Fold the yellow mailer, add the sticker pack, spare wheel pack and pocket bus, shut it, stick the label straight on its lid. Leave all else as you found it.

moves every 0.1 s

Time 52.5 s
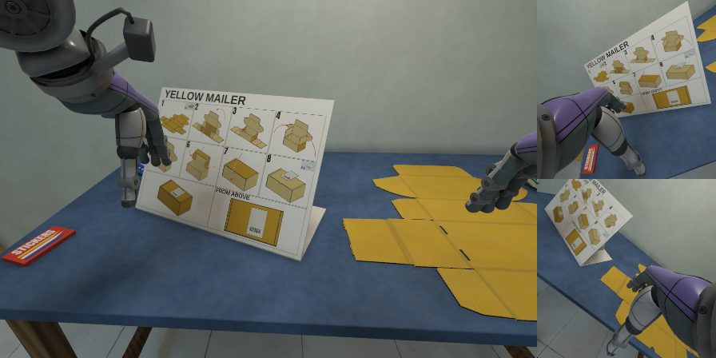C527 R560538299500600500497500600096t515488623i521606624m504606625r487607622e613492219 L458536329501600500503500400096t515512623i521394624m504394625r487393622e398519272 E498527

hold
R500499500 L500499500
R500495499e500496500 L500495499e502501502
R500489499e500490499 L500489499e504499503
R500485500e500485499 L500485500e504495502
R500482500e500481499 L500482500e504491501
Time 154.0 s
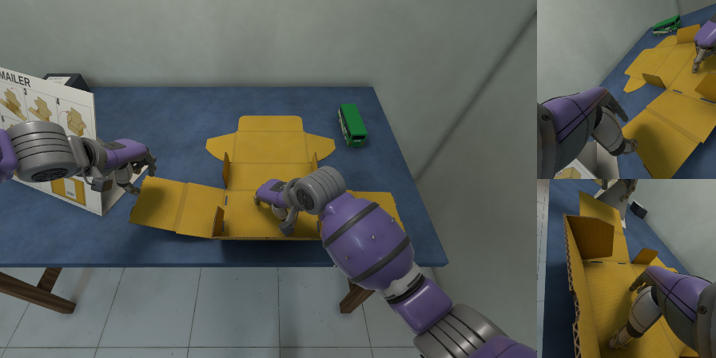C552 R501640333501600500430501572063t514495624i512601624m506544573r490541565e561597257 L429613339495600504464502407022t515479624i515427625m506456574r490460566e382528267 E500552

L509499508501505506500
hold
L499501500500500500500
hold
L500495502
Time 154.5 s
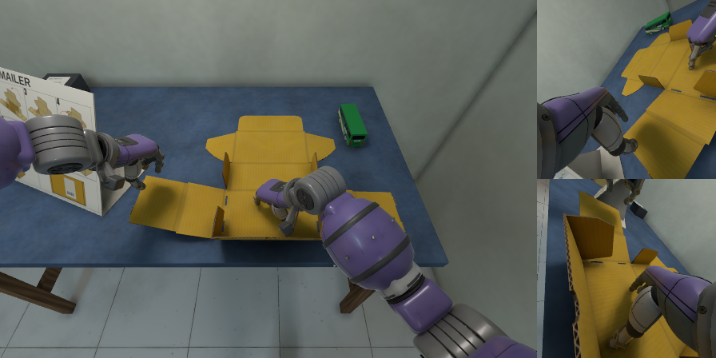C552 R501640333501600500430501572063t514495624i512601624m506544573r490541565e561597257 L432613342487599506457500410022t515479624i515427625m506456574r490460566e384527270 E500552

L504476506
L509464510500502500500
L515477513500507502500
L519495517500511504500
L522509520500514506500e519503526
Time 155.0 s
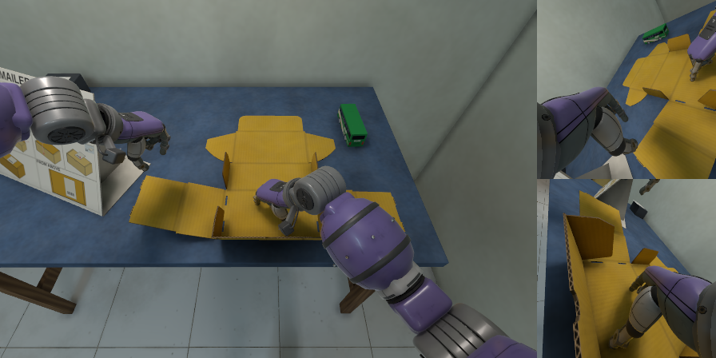C552 R501640333501600500430501572063t514495624i512601624m506544573r490541565e561597257 L438602347485599508449499414022t515479624i515427625m506456574r490460566e387522274 E500552

L523516520500516506500
L524518520500517506500
L523517520501517506500
L524517521501517506500
L524517520501517506500e527512522
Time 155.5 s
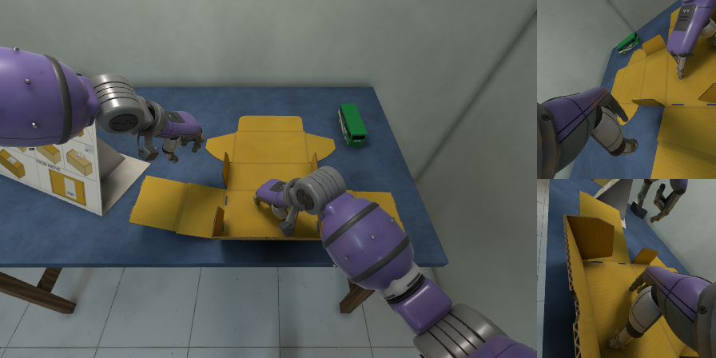C552 R501640333501600500430501572063t514495624i512601624m506544573r490541565e561597257 L451611358477596514425492434022t515479624i515427625m506456574r490460566e401524289 E500552

L524518519500517506500e527514519
L522516518500517505500
L518512515501517504500
L514507510501518503500
L511506507501518503500
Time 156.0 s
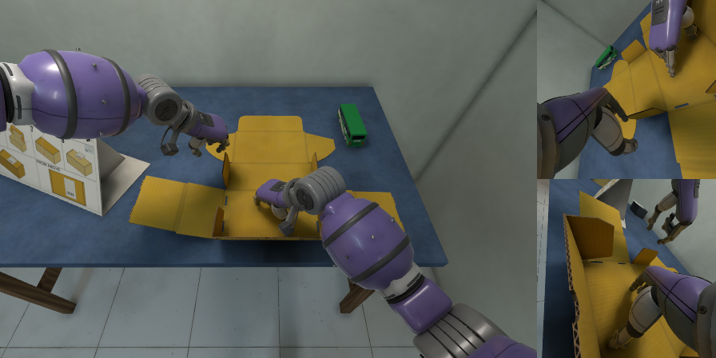C552 R501640333501600500430501572063t514495624i512601624m506544573r490541565e561597257 L462618367474594523409485461022t515479624i515427625m506456574r490460566e413532297 E500552

L510506507501518503500
L511506508500518503500
L511505508500518502500
L511505507501518502500
L509508506501516502500
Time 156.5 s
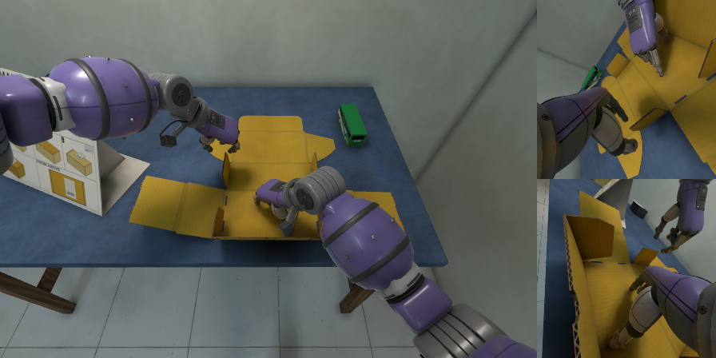C552 R501640333501600500430501572063t514495624i512601624m506544573r490541565e561597257 L468620371479592532402480493022t515479624i515427625m506456574r490460566e420541299 E500552

L505515506
L501521505
L500523504500501500500
L500521504e512511501
L500512503e507504501
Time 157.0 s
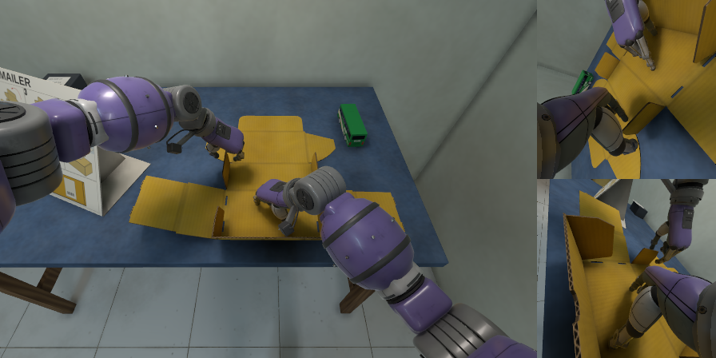C552 R501640333501600500430501572063t514495624i512601624m506544573r490541565e561597257 L470630372481592534402480501022t515479624i515427625m506456574r490460566e428549300 E500552

L499503502e501501500
Le500500499
hold
Lt500497500i500503500
L501501501t500496500i500504500
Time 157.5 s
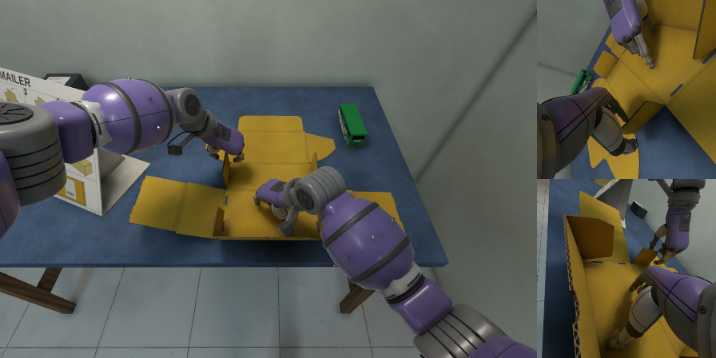C552 R501640333501600500430501572063t514495624i512601624m506544573r490541565e561597257 L470631373481592534402479501022t515478624i515427625m506456574r490460566e428549300 E500552

L502501501t500496500i500504500
L502501501t500497500i500504500
Lt500497500i500504500
L500501501i500504500
Lt500497500i500504500
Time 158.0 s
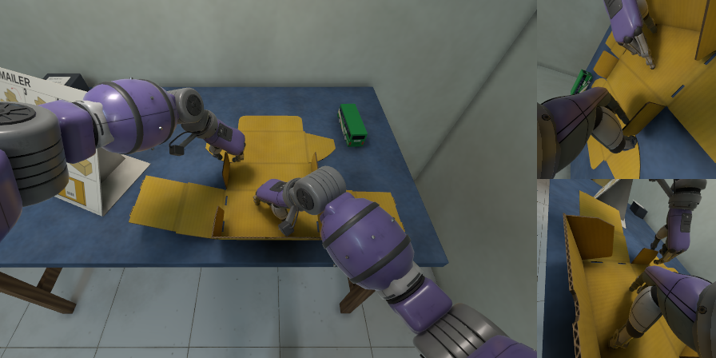C552 R501640333501600500430501572063t514495624i512601624m506544573r490541565e561597257 L470631373481592534402479501013t515473624i515433625m506457574r490460566e429549300 E500552

Lt500497500i500504500
Li500505500
Lt500497500i500505500
Lt500497500i500505500
Lt500497500i501505500
